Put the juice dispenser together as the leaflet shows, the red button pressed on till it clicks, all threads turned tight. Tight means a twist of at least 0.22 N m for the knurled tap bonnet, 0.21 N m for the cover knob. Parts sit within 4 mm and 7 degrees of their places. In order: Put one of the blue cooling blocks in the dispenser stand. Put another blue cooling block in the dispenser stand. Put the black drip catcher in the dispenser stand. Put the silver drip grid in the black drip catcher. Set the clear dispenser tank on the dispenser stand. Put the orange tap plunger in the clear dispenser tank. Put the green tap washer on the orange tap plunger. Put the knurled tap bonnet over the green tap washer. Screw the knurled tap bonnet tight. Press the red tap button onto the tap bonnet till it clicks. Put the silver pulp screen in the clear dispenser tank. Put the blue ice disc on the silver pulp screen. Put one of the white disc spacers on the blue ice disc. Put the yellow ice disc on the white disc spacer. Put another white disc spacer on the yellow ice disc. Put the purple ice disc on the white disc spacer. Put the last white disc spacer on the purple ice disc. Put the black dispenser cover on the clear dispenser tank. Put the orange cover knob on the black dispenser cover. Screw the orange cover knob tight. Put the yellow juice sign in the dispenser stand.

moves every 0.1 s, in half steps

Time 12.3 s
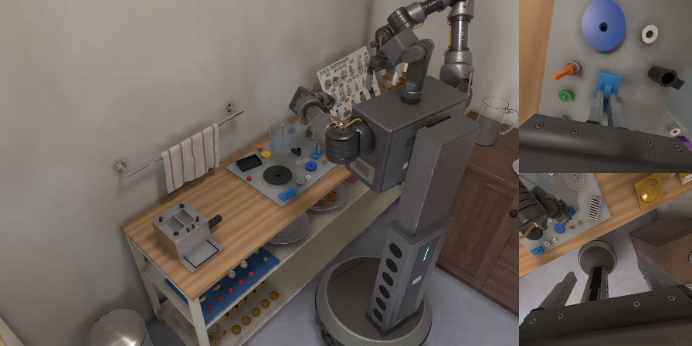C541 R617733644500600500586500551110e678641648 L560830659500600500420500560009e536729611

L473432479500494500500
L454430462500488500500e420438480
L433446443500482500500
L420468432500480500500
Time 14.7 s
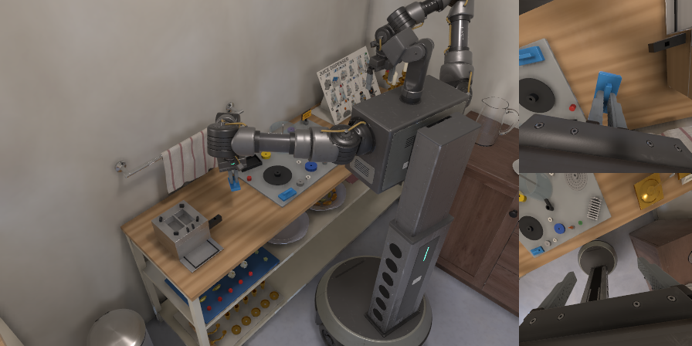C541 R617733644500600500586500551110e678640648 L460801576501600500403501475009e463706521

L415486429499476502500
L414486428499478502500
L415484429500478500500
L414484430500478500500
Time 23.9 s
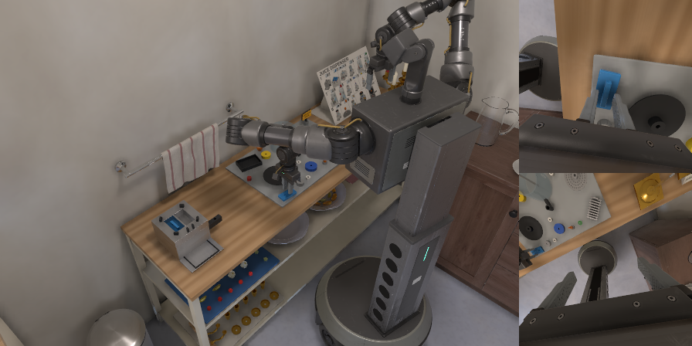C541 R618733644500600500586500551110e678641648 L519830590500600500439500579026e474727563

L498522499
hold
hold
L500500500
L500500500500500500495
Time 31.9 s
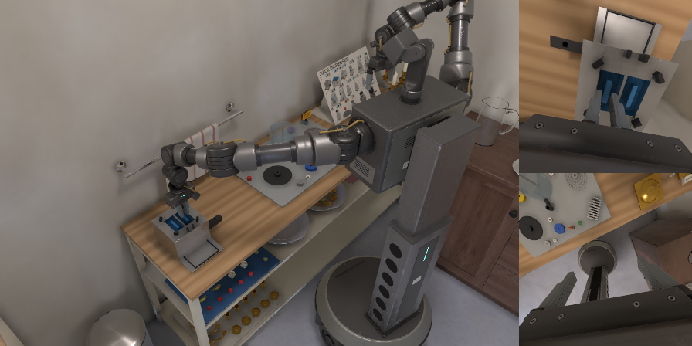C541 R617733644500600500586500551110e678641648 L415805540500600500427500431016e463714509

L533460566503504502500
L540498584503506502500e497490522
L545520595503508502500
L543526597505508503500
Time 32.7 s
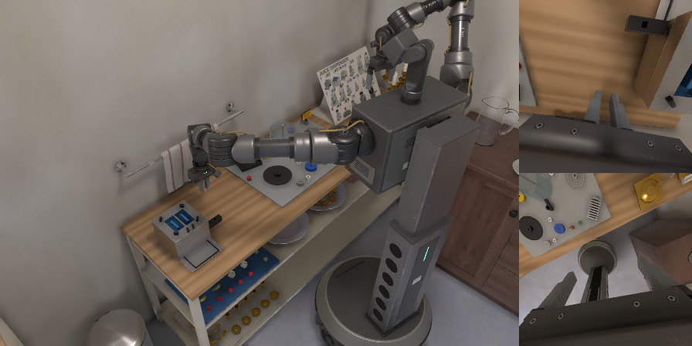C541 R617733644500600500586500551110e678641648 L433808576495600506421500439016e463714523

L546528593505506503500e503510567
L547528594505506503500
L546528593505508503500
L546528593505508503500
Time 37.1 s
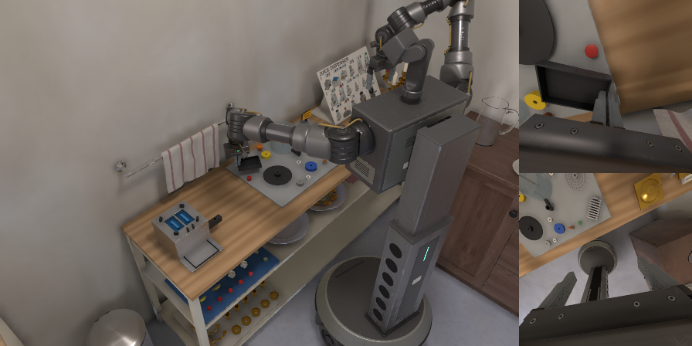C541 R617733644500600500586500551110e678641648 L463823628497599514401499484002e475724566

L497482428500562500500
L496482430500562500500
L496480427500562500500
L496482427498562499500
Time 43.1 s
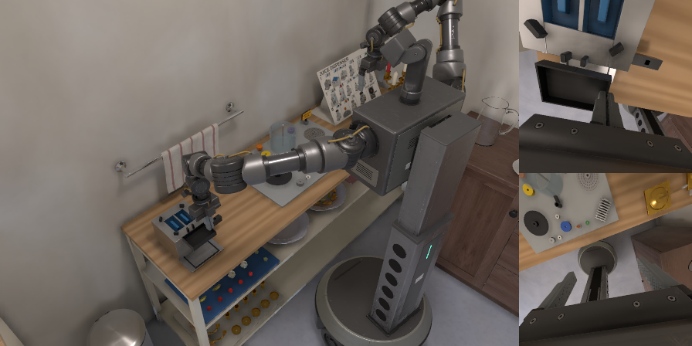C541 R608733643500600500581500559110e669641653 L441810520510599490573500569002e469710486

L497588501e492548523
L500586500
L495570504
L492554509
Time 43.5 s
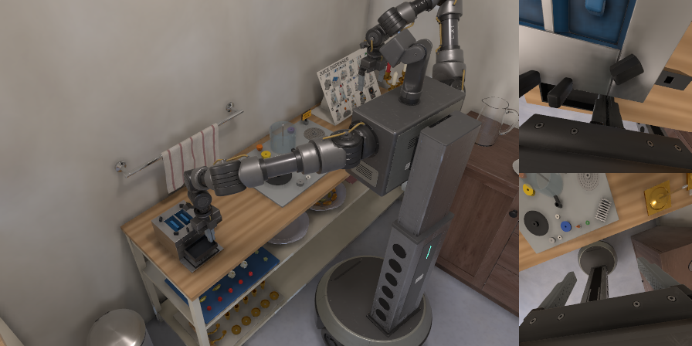C541 R608733643500600500581500559110e669641653 L440827521510599490573500569002e467719492

L493536510
L497524505
L499516502
L497514501
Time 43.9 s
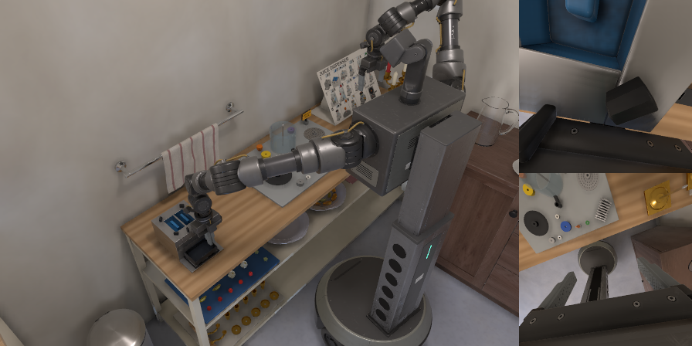C541 R608733643500600500581500559110e669641653 L440832522509599490572500569002e467722496

L500514500498502499500
L500512500
L501508503
hold
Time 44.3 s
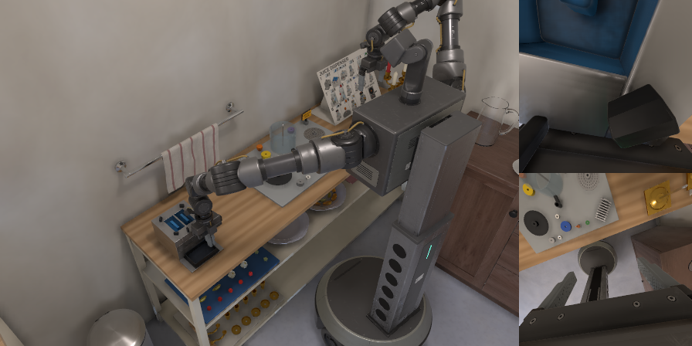C541 R608733643500600500581500559110e669641653 L440834522508599491573501569002e467723497

hold
hold
L499502502499500497512
hold
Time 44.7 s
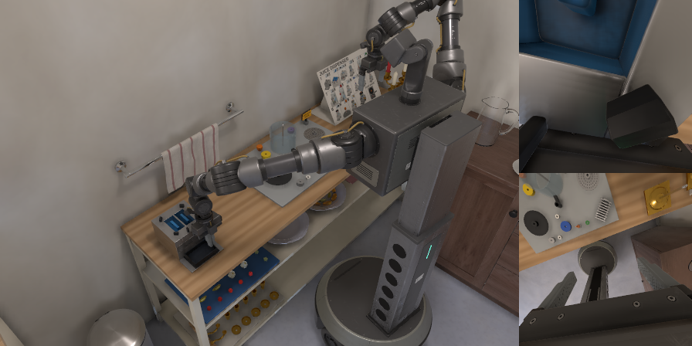C541 R608733643500600500581500559110e669641653 L440834522509599491572500569003e467723497

hold
hold
L499496502
L499478502
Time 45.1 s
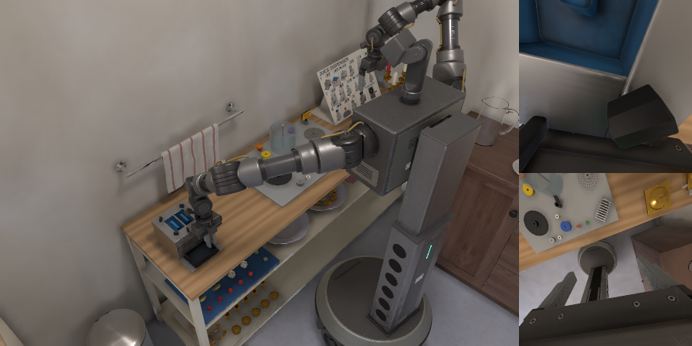C541 R608733643500600500581500559110e669641653 L440834522509599491572500569014e467723497

L499452502
L501422503498502499500
L505404503
L513400513498506499500
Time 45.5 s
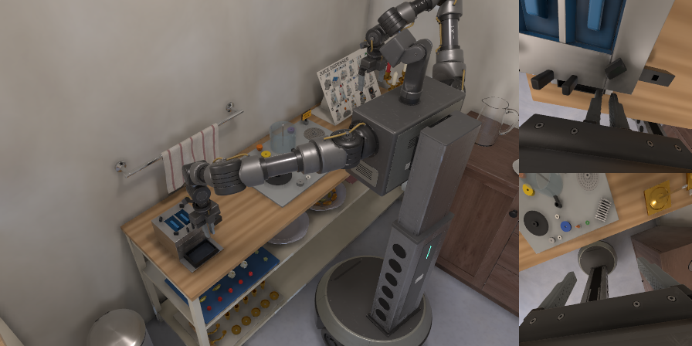C541 R608733643500600500581500558110e669641653 L440817523509599490573500568014e467717491

L523406527500512500500
L540432548502522501500
L555464568502530501540
L563496578502536501540e491490542
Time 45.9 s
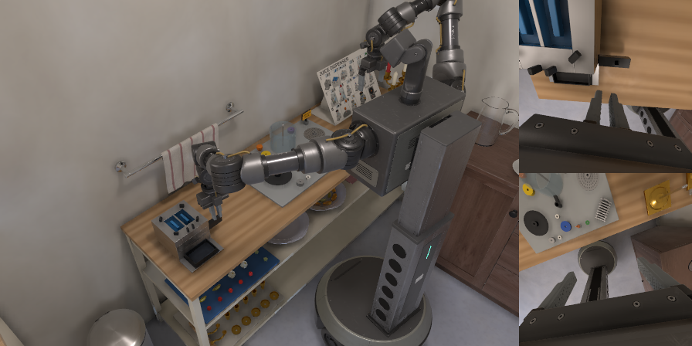C541 R608733643500600500581500558110e669641653 L449805534506599490584500554014e468712490

L565514582503536502540e489494553
L565524582504536501540
L565526580504534501540
L565526580506534502540
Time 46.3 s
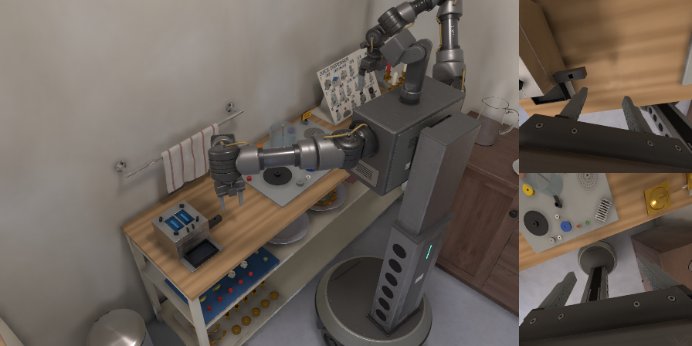C541 R608733643500600500581500559110e669641653 L463810551502600492595501531070e465712502

L563526581506534502540
L565526582506536499533
L565526582506536499500e500512582
L565526582506536499500e505512590
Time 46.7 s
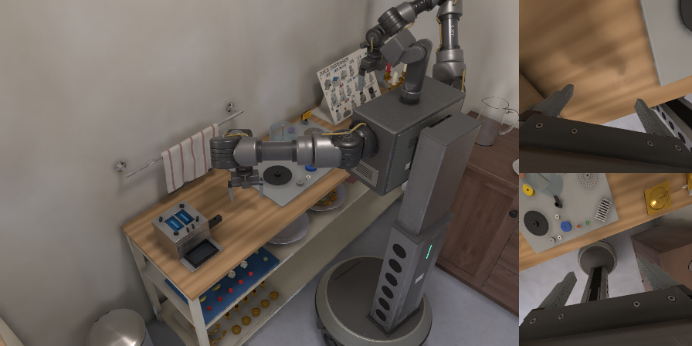C541 R608733643500600500581500559110e669641653 L475815567500600495600500508110e464715519

L563526578504534501500e510518589
Re500500500 L561524575504532501500e513518581
L555522568506530499500e514514572
L547520556504524498500
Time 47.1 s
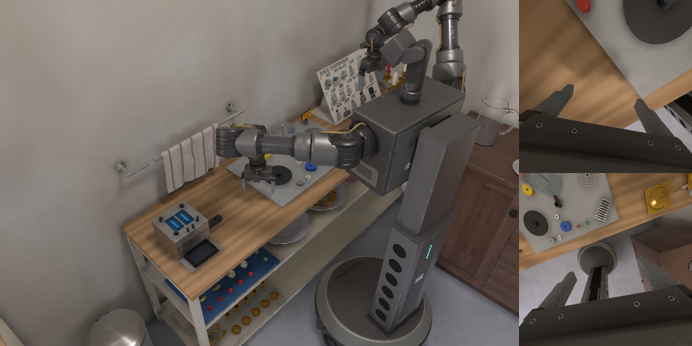C541 R608733644500600500581500559110e669641653 L489821584500600498598500482110e467719537

L538512547503520499500
L527510532503514499500
L517506521503510499500
L508504510
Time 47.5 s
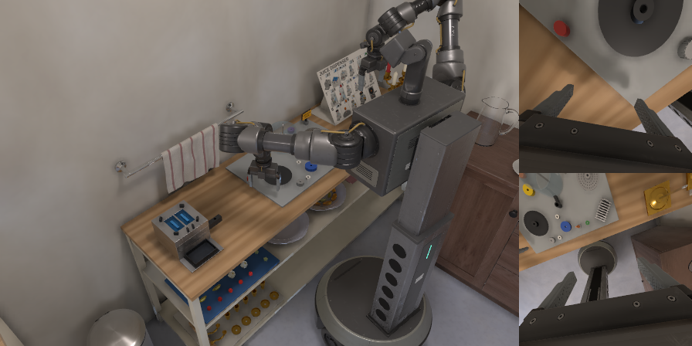C541 R608733644500600500581500559110e669641652 L494823590500600500596500472110e470721545

hold
hold
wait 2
B500500499
B500500491
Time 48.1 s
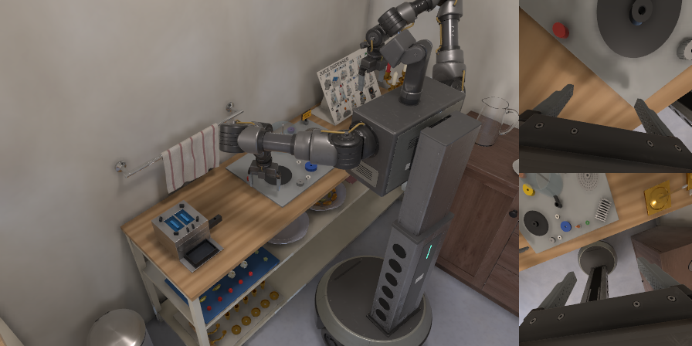C541 R608733643500600500581500558110e669641652 L494823590500600500596500472110e470721546

B500500475
L502498501 B500500458
R506500502 L504498505 B500500444
B500500435
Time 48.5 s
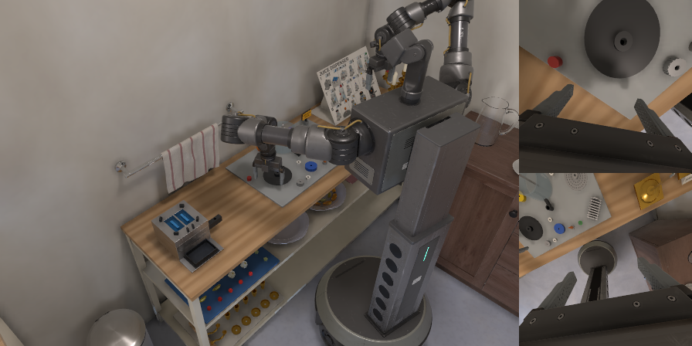C541 R620733644500600500587500549110e681641646 L501823604500600500592500462110e471721563

B500500432
B500500434
B500500441
B500500452
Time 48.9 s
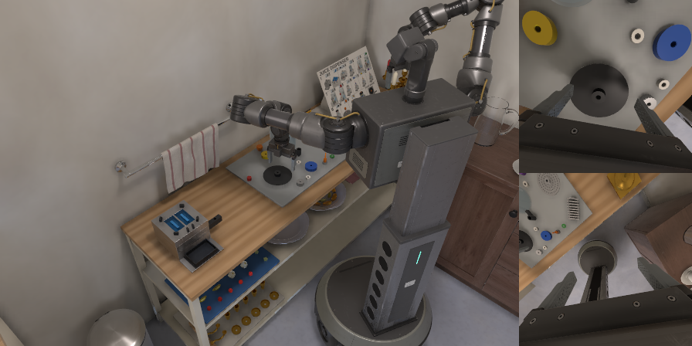C541 R641733643500600500595500531110e701641633 L516823627500600500583500445110e479721592

B500500467
L498500499 B500500484
R496500499 L495500497
L495500497
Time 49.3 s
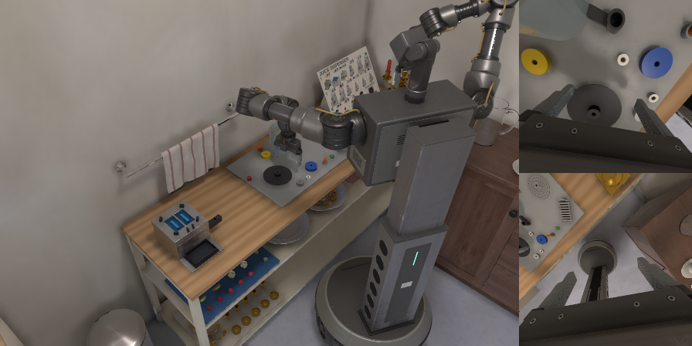C541 R647733641500600500597500525110e707641628 L522823633500600500580500440110e483721600

hold
hold
hold
hold
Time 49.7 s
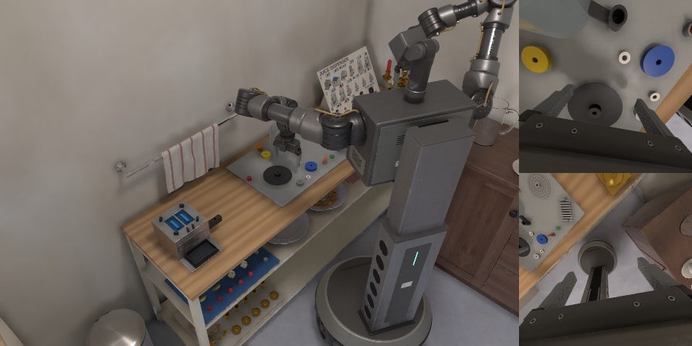C541 R647733641500600500597500526110e706641628 L521823633500600500580500440110e482721600

hold
hold
L507480504500502500500
L521460512500508500500
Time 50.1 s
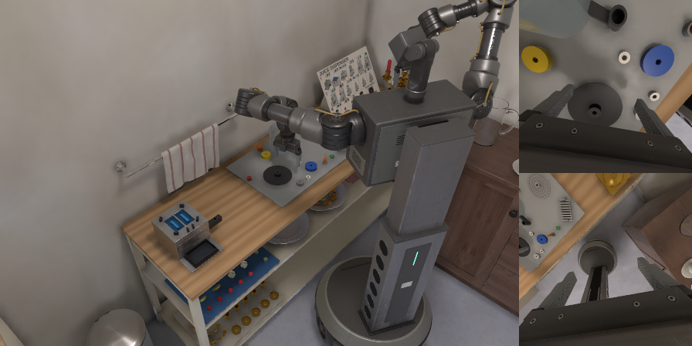C541 R646733641500600500597500526110e706641628 L522822633500600500580500439110e482720600

L550462529500518500500
L575478543500528500500
L591488554500532500500
L595494556500534500500
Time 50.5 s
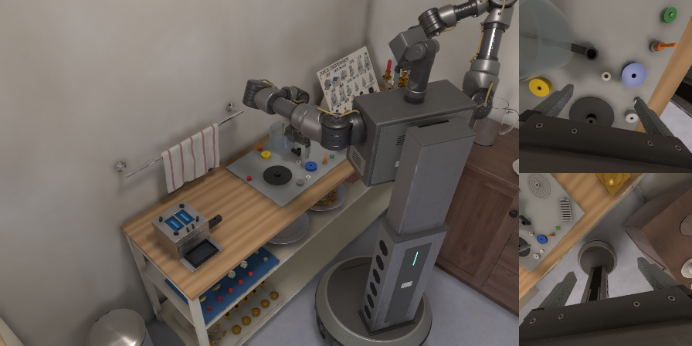C541 R647733641500600500597500525110e706641628 L536816641500600500568500426110e492717610

L593496555500534500500
L593494555500534500500e590494560
L595494556500534500500e594492554
L595494556500534500500e597494549
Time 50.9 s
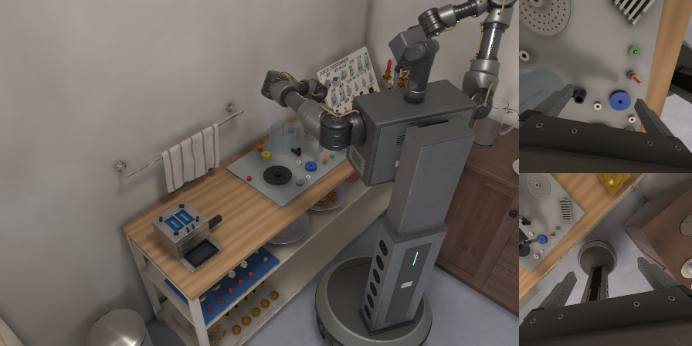C541 R647733641500600500597500526110e706641628 L555815653500600500547500412110e512716623

L594496554500534500500e601494544
L591496554500534500500e601500536
L593496555501534498500e604498531
L592498552501532498500e606504525
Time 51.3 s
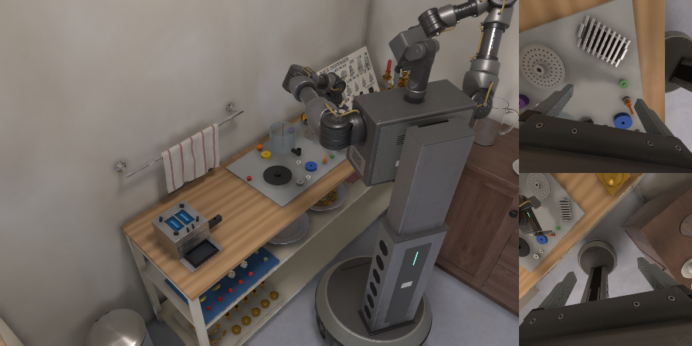C541 R647733641500600500597500525110e706641628 L575814665500600499524499403110e533716631

L585510550503530499500e604512517
L571528541502526501500
L549544531500518500500
L525548517500510500500
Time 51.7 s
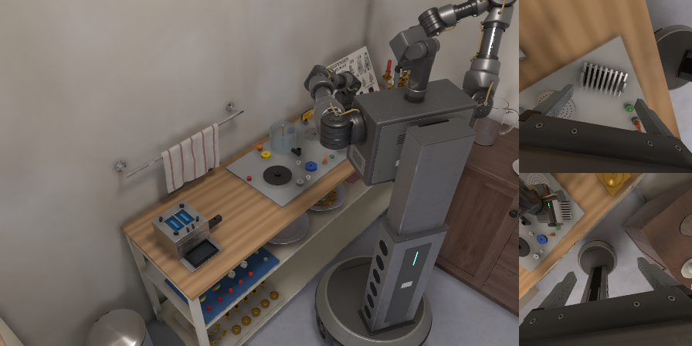C541 R647733641500600500597500525110e706641628 L591819673500600499505499400110e555721634

L508540506
L502528501
L499514502503500499500
hold
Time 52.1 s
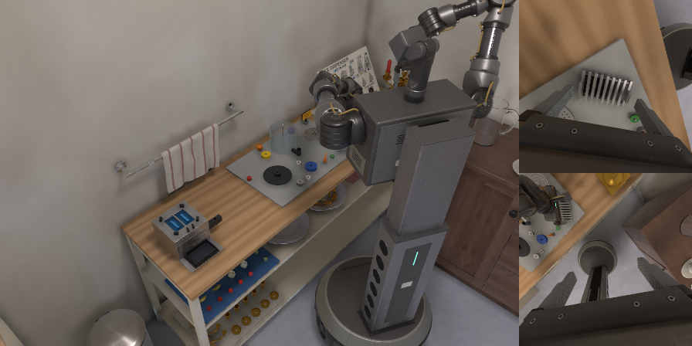C541 R647733641500600500597500526110e706641628 L592826674500600500503500400110e558725633

hold
hold
hold
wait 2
L500514500
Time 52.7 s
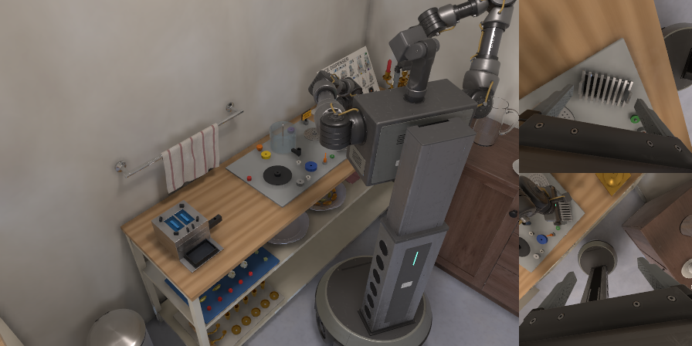C541 R647733641500600500597500525110e706641628 L592826674500600500503500400110e558725633

L498528499
L498528499
L499520502
L500510500
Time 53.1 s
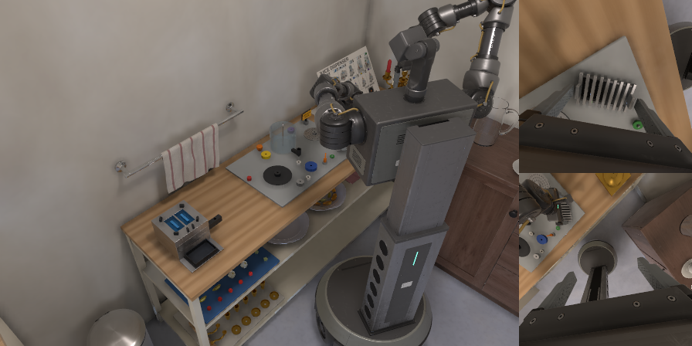C541 R647733641500600500597500525110e706641628 L592831675500600500503500400110e560729632

hold
L500500500
hold
L500500500500500500495
hold
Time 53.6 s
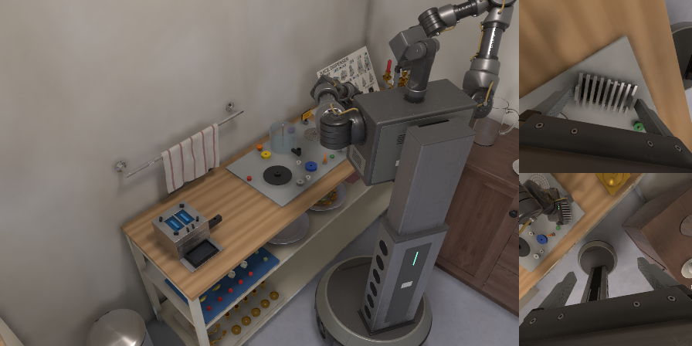C541 R647733641500600500597500525110e706641628 L592831675500600500503500400110e560730632

hold
L500500500500500500495
L500500500500500500495
L499500497500500500495
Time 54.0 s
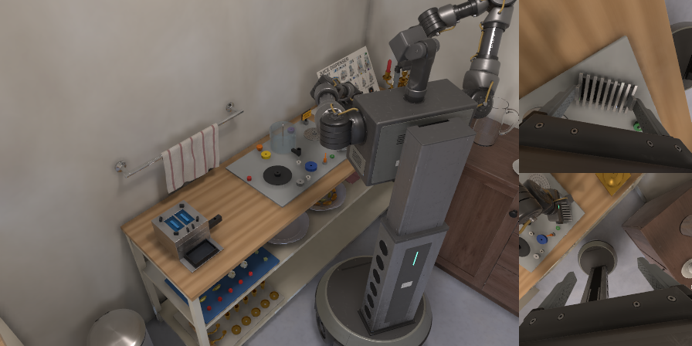C541 R647733641500600500597500525110e706641628 L592831675500600500503500400100e560730632

L499500497500500500495
L500500500
L499500502500500500495
L500500500
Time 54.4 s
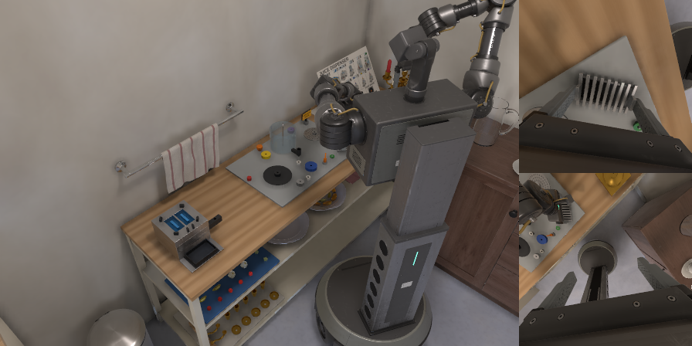C541 R647733641500600500597500525110e706641628 L592831675500600500503500400100e560730632

hold
hold
L498476499
L492450497500496500500
L470428487500490500500
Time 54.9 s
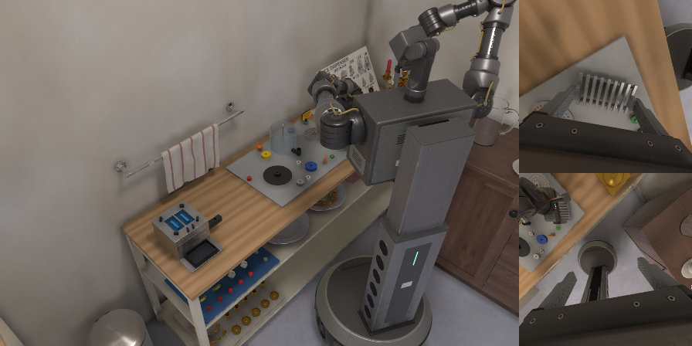C541 R647733642500600500597500525110e706641628 L591825674500600500505500400100e557726633

L447426474498482499500
L424442463498474499500
L408464455498468499500
L399476449500464500500
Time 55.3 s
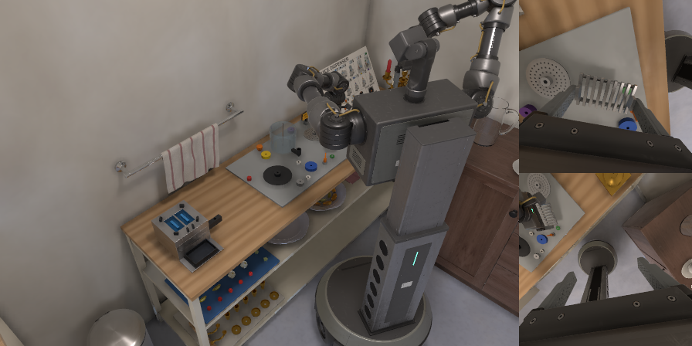C541 R647733641500600500597500526110e706641628 L574814666500600500525500403100e536716632

L400480452500464500500
L401482450497464501500
L401482450497464501500
L401480450500466500500
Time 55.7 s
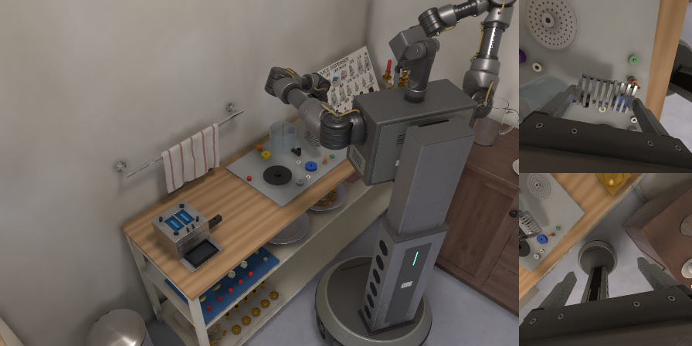C541 R647733641500600500597500525110e706641628 L553810656500600500549500413100e512714624

L400482452500466500500
L400482452500466500500
L401482453500466500500e418480435
L401480450499464502500
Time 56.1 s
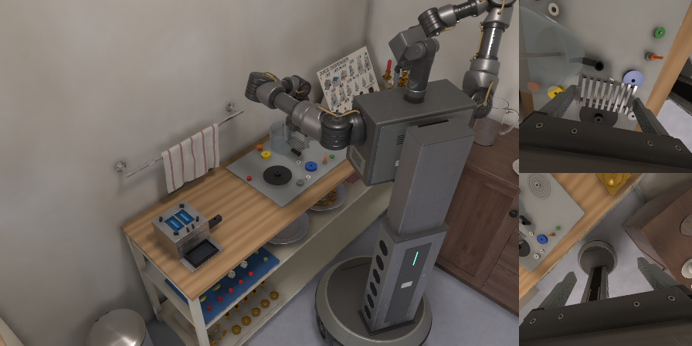C541 R647733641500600500597500525110e706641628 L531806646500600501569500428100e493711611

L403482451497464501500
L410496454498468499500
L419514460500472500500
L441534473499480502500
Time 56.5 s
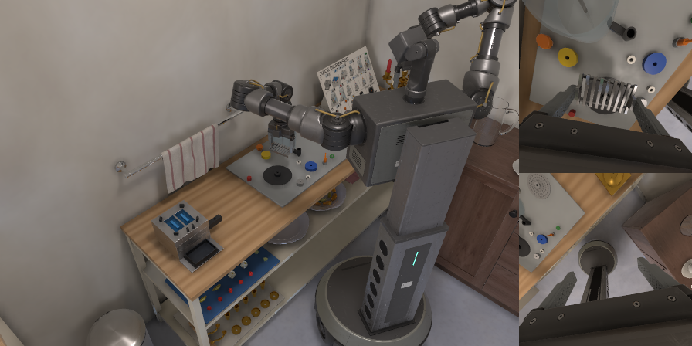C541 R647733641500600500597500525110e707641628 L513807637500600500584500446100e479710596

L468546486500488500500
L489542495
L497528498
L500512500
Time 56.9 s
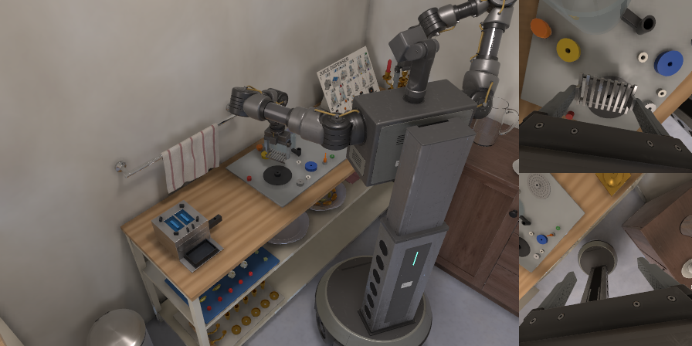C541 R647733642500600500597500525110e706641628 L510815636501600500586500449100e477716594

hold
hold
hold
hold
B500500504
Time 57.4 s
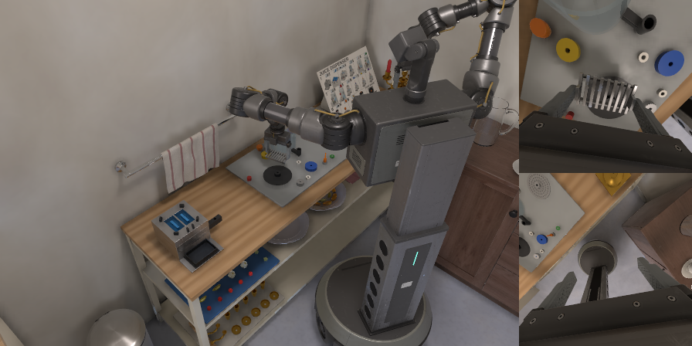C541 R647733641500600500597500526110e706641628 L510815636500600500586500448100e477716594

B500500515
B500500531
L498500496 B500500546
R494498498 L496502495 B500500558
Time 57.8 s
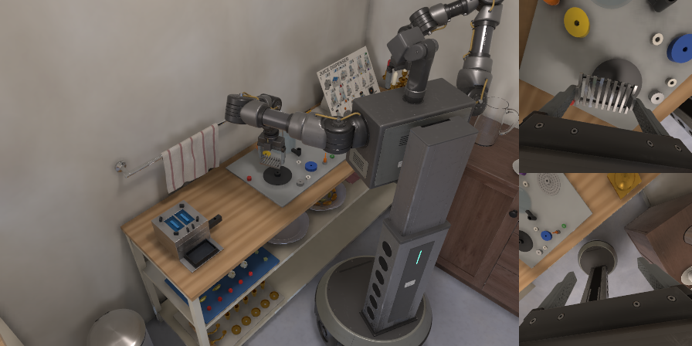C541 R636733644500600500594500535110e699641635 L501815623500600500591500458100e473716582

L495500497 B500500567
R498500499 B500500571
L501498498 B500500570
B500500565
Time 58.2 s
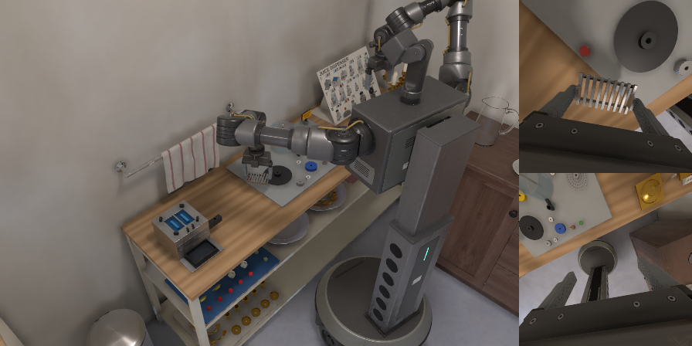C541 R616733644500600500586500552110e677641648 L487815599501600500597500475100e468716550

B500500556
B500500545
L502498501499500502500 B500500531
B500500515
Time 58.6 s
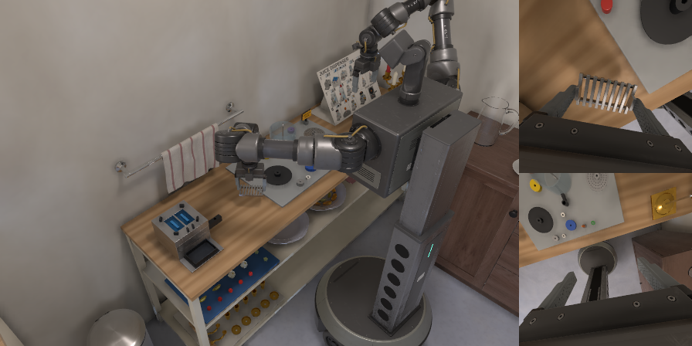C541 R601733642500600500577500564110e661641655 L480815579500600500599500489100e468716528

R506500502 L502498504
hold
hold
R498500499 L500500500
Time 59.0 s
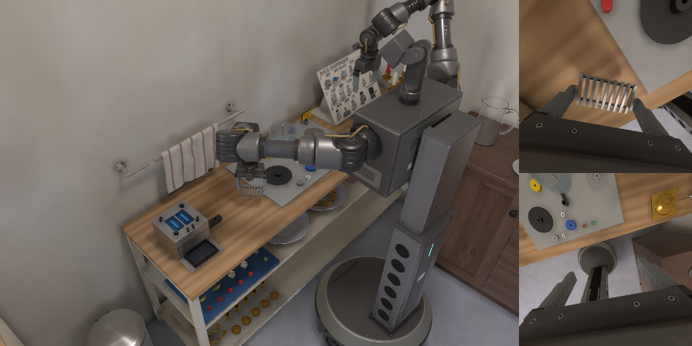C541 R602733642500600500577500564110e661641655 L480815580500600500599500489100e468716528

hold
hold
hold
hold
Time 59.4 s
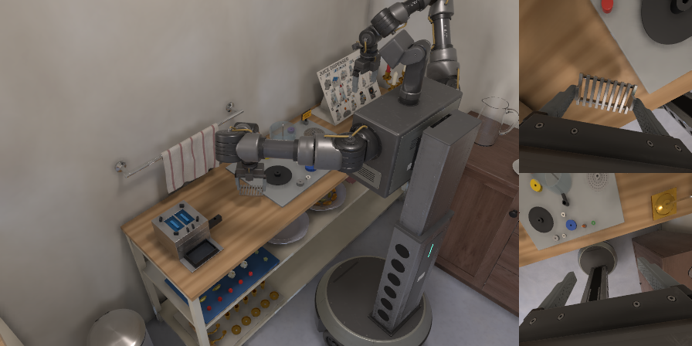C541 R601733642500600500577500564110e661641655 L480815580500600500599500489100e468716528

L497478493500498500500
L488458482500494500500
L469454457500484500500
L451462433500476500500
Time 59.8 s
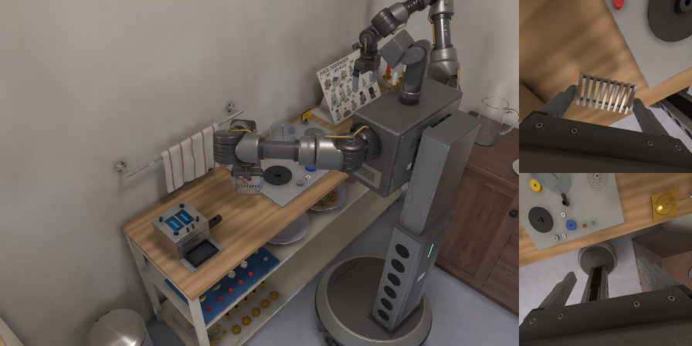C541 R601733642500600500577500564110e661641655 L476808573500600500600500497100e467712522

L441470419500470500500
L437474414500468500500
L437476414500468500500
L437476414500470500500
